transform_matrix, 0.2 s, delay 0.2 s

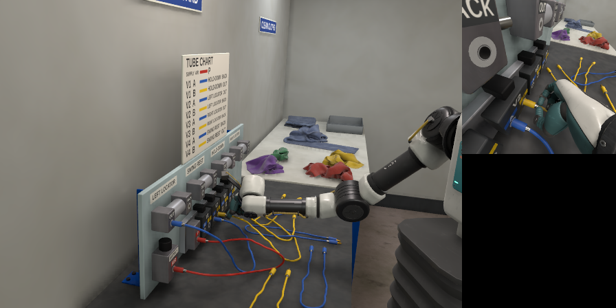R 524 -604 895, 46 -15 -87, -32 -95 0, 0, tips 17 41 107, 19 58 109, 7 44 67, -10 42 60, -21 40 54. Base. Camera 634 764 1510, -8 -96 -26, -100 7 3
matrix: 0.828 -0.320 0.461 0.524 -0.281 -0.947 -0.154 -0.604 0.486 -0.002 -0.874 0.895; gripper: 0.000; thumb: 0.017 0.041 0.107; index: 0.019 0.058 0.109; middle: 0.007 0.044 0.067; ring: -0.010 0.042 0.060; little: -0.021 0.040 0.054
base: 0.000 0.000 0.000

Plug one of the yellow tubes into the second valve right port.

matrix: 0.828 -0.317 0.462 0.520 -0.278 -0.948 -0.152 -0.603 0.486 -0.003 -0.874 0.895; thumb: 0.020 0.059 0.094; index: 0.021 0.041 0.097; ring: -0.010 0.042 0.059; little: -0.022 0.041 0.053
